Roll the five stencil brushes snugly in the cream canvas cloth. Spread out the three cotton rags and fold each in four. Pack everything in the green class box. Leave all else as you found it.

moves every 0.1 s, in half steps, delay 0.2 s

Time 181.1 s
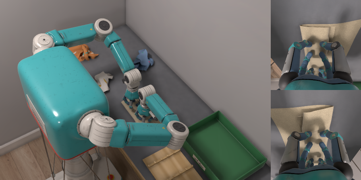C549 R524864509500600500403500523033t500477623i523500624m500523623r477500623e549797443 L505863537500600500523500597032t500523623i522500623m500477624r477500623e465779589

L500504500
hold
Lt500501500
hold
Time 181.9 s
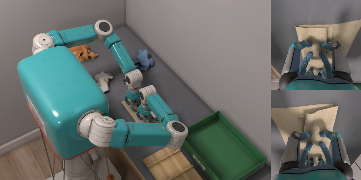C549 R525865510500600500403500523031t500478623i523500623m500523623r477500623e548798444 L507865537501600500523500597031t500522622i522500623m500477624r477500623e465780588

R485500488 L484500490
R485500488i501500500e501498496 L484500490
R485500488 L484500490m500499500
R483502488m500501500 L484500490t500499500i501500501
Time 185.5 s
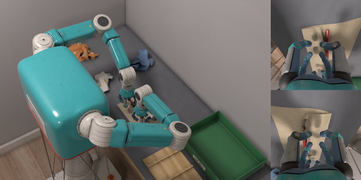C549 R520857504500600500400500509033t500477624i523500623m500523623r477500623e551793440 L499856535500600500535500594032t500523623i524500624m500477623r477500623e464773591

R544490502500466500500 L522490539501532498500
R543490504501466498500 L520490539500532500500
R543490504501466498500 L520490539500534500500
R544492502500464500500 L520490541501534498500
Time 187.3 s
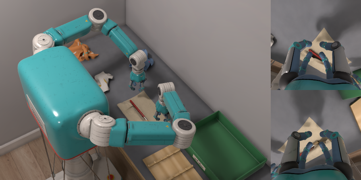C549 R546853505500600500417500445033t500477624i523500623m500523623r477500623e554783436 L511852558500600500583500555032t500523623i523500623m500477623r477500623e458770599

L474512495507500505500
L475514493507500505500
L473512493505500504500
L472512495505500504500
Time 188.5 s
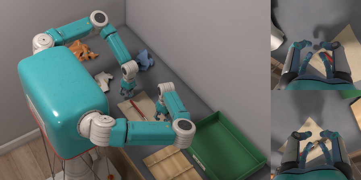C549 R546853506500600500416500445033t500477624i523500623m500523623r477500623e554783436 L496861556492599512583500555032t500523623i523500623m500477623r477500623e459773597

L508512484
L510506482500500500500
L508502484
L506498489
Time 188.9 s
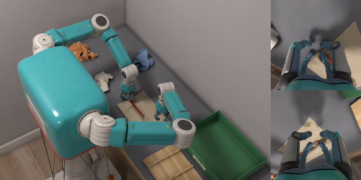C549 R546853506500600500416500445033t500477624i523500623m500523623r477500623e554783436 L497866554492599512583500555032t500523623i523500623m500477623r478500623e461777595

Lr498500501
Lr498500501
Lr498500501
Lr498500501
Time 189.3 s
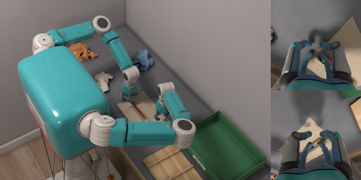C549 R546853505500600500416500445033t500477624i523500623m500523623r477500623e554783436 L498866552492599512584500555032t500523623i523500623m500477623r478500623e462778593

hold
hold
R502500501 L497490501
R504502501 L499480504
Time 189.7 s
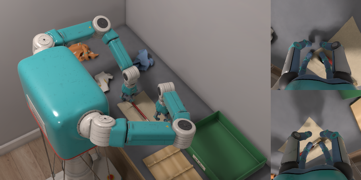C549 R546853505500600500416500445033t500477624i523500623m500523623r477500623e554783436 L498866552492599512584500555032t500523623i523500623m500477623r477500624e462777593

R505502504 L504470508r500500499
R507504505 L511466512498500499500r501500499
R509506505 L526472517493500495500
R511506506 L541480523490500492500
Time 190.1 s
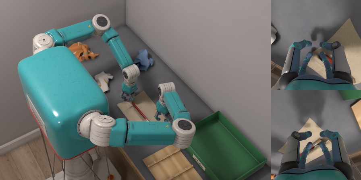C549 R547854506500600500416500445033t500477624i523500623m500523623r477500623e554783436 L499863552492599512584500555032t500523623i523500623m500477623r476500624e462775594

R510506508 L547486523490500492500
R508506507 L548486521491500495500
R507504505 L540488518491500495500
R508504503 L533490514494500494500
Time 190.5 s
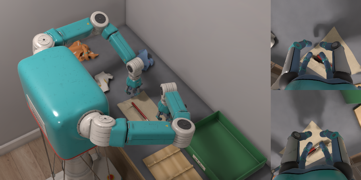C549 R549855508500600500416500445033t500477624i523500623m500523623r477500623e553784438 L507859557496600506584500555032t500523623i523500623m500477623r477500623e460774596

R506502502 L524492510495500496500
R503500503 L517494506497500497500
hold
L502496501
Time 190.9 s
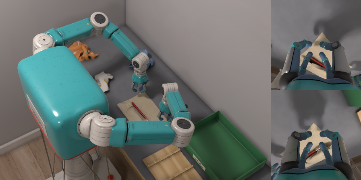C549 R551857508500600500417500445033t500477624i523500623m500523623r477500623e553785439 L514857560499600501584500555032t500523623i523500623m500477623r477500623e460775596

hold
R499498497
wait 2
Lt500503501i503500501m500498501r496500502
Lt500514504i517500504m500486504r483500504
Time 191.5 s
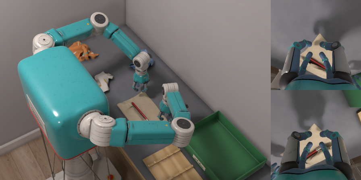C549 R551857509500600500417500445033t500477624i523500623m500523623r477500623e553785439 L516857560500600500583500555032t500523623i523500623m500477623r477500623e460775596

Lt500533505i547500500m500472504r451500500
Lt500540501i564500487m500459500r443500492
Lt500534496i553500482m500466497r453500487
Lm500475495r474500488
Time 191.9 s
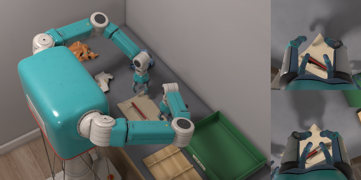C549 R551857509500600500417500445033t500477624i523500623m500523623r477500623e553785439 L516857560500600500583500555087t500553628i564500626m500452628r437500626e460775596

Lt500510497i514500490r488500493
Li506500496r489500492
Li503500497r492500493
Rt500498500i503500501m500502501r496500502 Lt500499500r494500495
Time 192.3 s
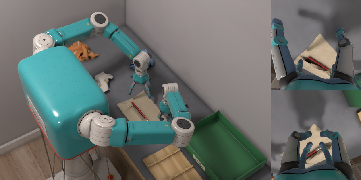C549 R551857509500600500417500445033t500477624i523500623m500523623r477500623e553785439 L516857560500600500583500555126t500573624i594500610m500429623r411500615e460775596

Rt500486503i515500504m500514504r482500504 Lt500499500
Rt500470504i549500500m500532504r459500502 Lr497500497
Rt500460500i558500492m500542500r440500490 Li502500498r499500499
Rt500466496i549500487m500537496r451500487 Li502500498r499500499
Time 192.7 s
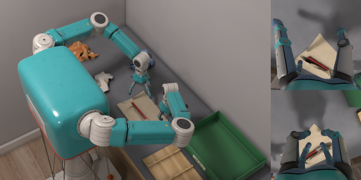C549 R551857509500600500417500445060t500462627i540500628m500536627r460500627e553785439 L516857560500600500583500555126t500573623i593500612m500427623r404500609e460775596

Rt500481496 Li502500498r498500498
Rt500490497i512500492r487500492 Li504500496
Rt500496499i507500495r490500493
hold
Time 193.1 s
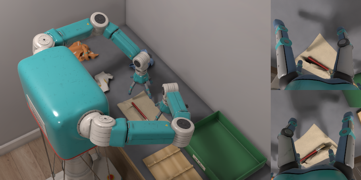C549 R551857509500600500417500445126t500430624i588500616m500571624r413500616e553785439 L516857560500600500583500555126t500573623i592500612m500427623r405500610e460775596

Rt500502500i507500494m500498500r494500495 Lt500498500m500502500r499500499
R498498499t500513500i506500495m500490500 L498498499t500490500m500511500
R500500500m500488500 L500500500t500488500m500512500
R500502500t500511500m500489500 L500502500t500490500m500511500r498500498
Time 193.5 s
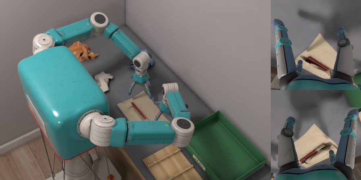C549 R551857509500600500417500445126t500429623i592500612m500571623r405500609e553785439 L516857560500600500583500555126t500571624i592500612m500429623r405500610e460775596

R500502500t500507500m500489500 L500502500t500492500m500511500
R500502500t500505500m500489500 L500502500t500494500m500511500
R500502500t500505500m500489500 L500502500t500495500m500511500
R498502499t500505500m500489500 L500502500t500495500m500511500
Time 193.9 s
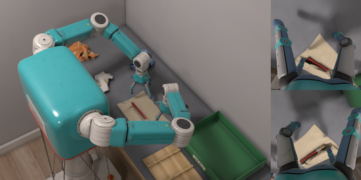C549 R551858509500600500417500445099t500443623i596500609m500556624r404500608e553786439 L516858561500600500583500555100t500557624i592500612m500444623r406500610e460776596

R497502501t500507500m500489500 L500502500t500493500m500512500
R499502502t500508500m500488500 Lt500492500m500512500
R500502500t500508500m500488500 L500500500t500492500m500512500
R500502500t500507500m500488500 L500502500t500492500m500512500
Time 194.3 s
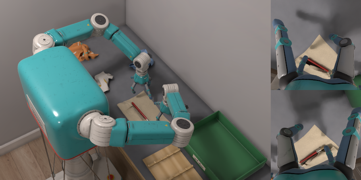C549 R551859509500600500417500445079t500451623i596500609m500543624r404500608e553786440 L516859561500600500583500555079t500550624i592500612m500458623r406500610e460776596

R500502500t500508500m500487500 L501502498t500493500m500512500
R500502500t500512500m500487500 L501502498t500488499m500513499
R500502500t500512500m500494500 L502502501t500488499m500508499
R500502500t500513499m500493499 Lt500487500m500506500
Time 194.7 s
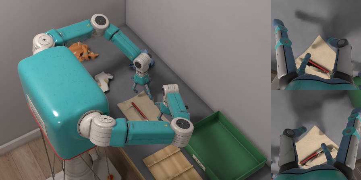C549 R552860509500600500417500445055t500460624i596500609m500529624r404500608e552787440 L517860561500600500583500555055t500540624i592500612m500471624r406500610e460777596

R500502500t500513499 L500500500t500488500m500504500
R501502498t500504499m500492498r501500501 L500502500t500495500m500502500
R501502498t500499500m500499500r500500501 L500502500t500493497i503500498m500513495r499500499
R500502500t500502500m500497499 L500502500t500496500i504500497m500501500r498500498
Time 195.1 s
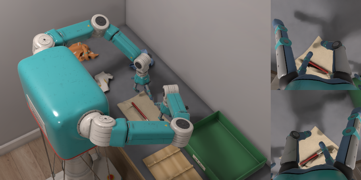C549 R552861509500600500417500445031t500477623i596500609m500521623r404500608e552788440 L517861561500600500583500555032t500525623i592500612m500479623r406500610e460778595

R499502502t500511496i498500501m500488494r503500503 L500502500t500493498i502500498m500508497r499500499
R500502500t500504500i500500499m500501500r501500500 L500502500t500502501i501500499m500495502r498500498
R500502500t500501500i500500499m500498500 L500502500t500500501i502500498r497500497
R500502500t500496502i502500499m500507503r498500498 L500502500
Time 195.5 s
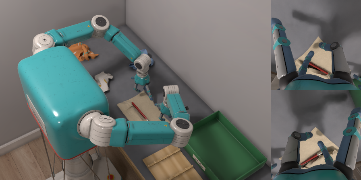C549 R552862510500600500417500445018t500482621i595500610m500513620r405500610e552788441 L517862561500600500583500555020t500519622i594500610m500485621r407500611e461778595

R498502499t500499501i500500501r497500497 L500500500
R498502499t500500501i501500500 L500500500i503500497
R500502500 L500502500
R500502500 L500502500
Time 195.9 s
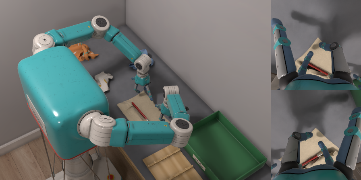C549 R553863510500600500417500445025t500479623i596500608m500518622r407500611e552789441 L518862562500600500584500555026t500520623i594500611m500481623r407500611e461779595

R500502500 L500502500i503500497
R500502500 L500502500
R500502500 L500502500
R500502500 L501502498
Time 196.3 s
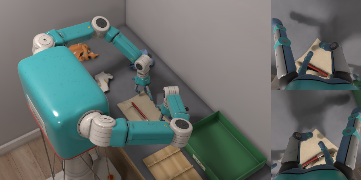C549 R553865510500600500417500445026t500480623i596500609m500519623r407500611e552789441 L518864562500600500584500555026t500520623i594500610m500480623r407500611e461780594

R500502500 L501500498
R500502500 L500500500
R498502499 L502502501
R498502499 L502502501
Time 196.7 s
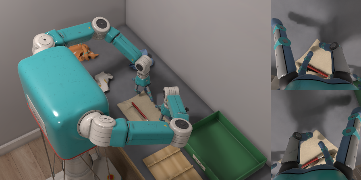C549 R553865510500600500417500445026t500480623i596500609m500519623r407500611e551790442 L519864562500600500584500555026t500520623i594500610m500480623r407500611e461780594

R500502500 L500502500
hold
R500500500 L500500500
R500500500 L500500500
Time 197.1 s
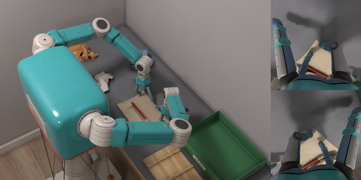C549 R553867510500600500417500445026t500480623i596500609m500519623r407500611e551791442 L519866562500600500583500555026t500520623i594500610m500480623r407500611e461781593

hold
hold
R498504499 L498502499
R498510499 L498508499
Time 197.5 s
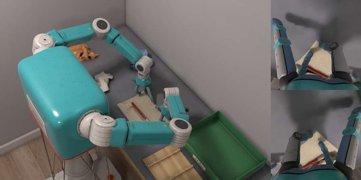C549 R553867510500600500417500445026t500480623i596500609m500519623r407500611e551791442 L519866562500600500584500555026t500520623i594500610m500480623r407500611e461782593

R498512499 L498510499
R498510499 L498508499
L499504497
Rm500500501
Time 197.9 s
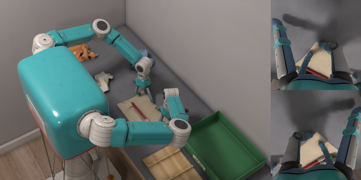C549 R553868510500600500417500445026t500481623i596500609m500520622r407500611e551792442 L519868562500600500584500555025t500520623i594500610m500481623r407500611e461783593

L500504500
Lm500499501
Rt500503500m500498501 Lt500496500i502500498m500503501
R496510499t500504500m500497501 L498504499t500495500
R495510496t500504500m500501501 L497504497t500495500m500504501
R495510496t500504501 Lt500495500m500498500
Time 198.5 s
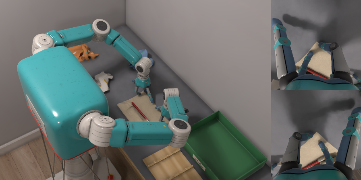C549 R553868510501600500417501445025t500481623i596500609m500520622r407500611e551792442 L519868562500600500584500555023t500518623i594500611m500481623r407500611e461783593

R495510496t500504501m500503501 L498504499t500495500
R493510495t500505500 L496504499t500495500
Rt500506500 L495504496t500495500
R490510492t500506500 L493504495t500495500
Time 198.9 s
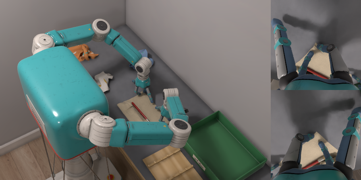C549 R553868510501600501417502445021t500485624i596500609m500520623r407500611e551792442 L519868562501600500583499555016t500512623i594500611m500482622r407500611e461783593

R490510492t500505500 L493504495t500495500
R490510492t500506500 L493504495t500495500
R490510492t500506500 L493504495t500495500
R490510492t500505500 L491504495t500495500
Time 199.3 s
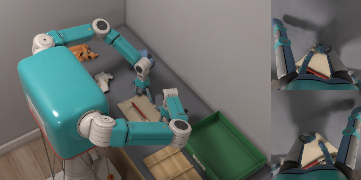C549 R553868510501600501417502445014t500492624i596500609m500520623r407500611e551792442 L518868561501600500584499555011t500506623i594500611m500481622r407500611e461783593

R491510490t500505500 Lt500496500
Rt500503499m500499500 Lt500494496i502500498m500509497r498500498
Rt500507495i499500501m500490496r498500498 Lt500489492i499500501m500518492r501500501
Rt500512491i496500503m500481491r501500500 Lt500486489i496500503m500523487r503500503
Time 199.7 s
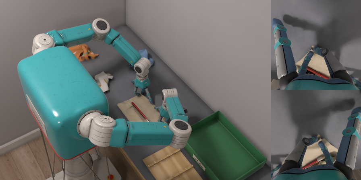C549 R552868510501600501417501445007t500499623i596500609m500519622r407500611e551792441 L518868561501600500583499555005t500500623i594500611m500482622r407500611e461782593

Rt500513490i493500505m500479488r503500503 Li495500504m500521488r505500504
R501506498m500481490r504500503 Lt500488491i495500504r505500504
Ri495500504r504500503 Li495500504r505500503
Ri494500504 Lr504500503
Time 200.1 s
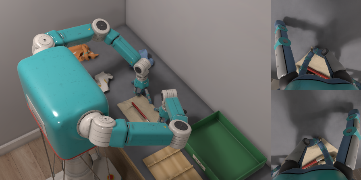C549 R551869509500600500417500445000t500503620i590500613m500515620r411500615e551792441 L517868561500600500584500555000t500498621i589500615m500485621r411500615e461783593

Rr503500502
Ri494500504 Lr504500502
R501504498i494500503 Lr501500501
R503500499i494500503r502500501 L499496502r501500500
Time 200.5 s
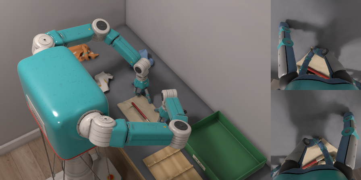C549 R551869509500600500417500445000t500503620i585500617m500515620r414500617e551792441 L517868560500600500584500555000t500498621i585500617m500485621r414500617e461783593

R502494501i494500503r502500501 L501490503r502500501
R504488501i495500502r503500502 L505484504r502500501
R505482504r503500502 L504480506r504500502
R507482509i498500501 L507482509
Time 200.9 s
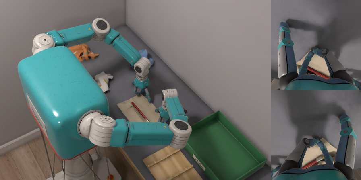C549 R552869509500600500417500445000t500502620i578500620m500514620r417500618e551792441 L517867561500600500583500555000t500498621i585500617m500485621r417500619e461782594

R513484513r501500500 L511486512
R514488513r499500499 L514490513r503500501
R514492513r500500499 L514490515r503500501
R512492515r502500501 L514492515r503500501
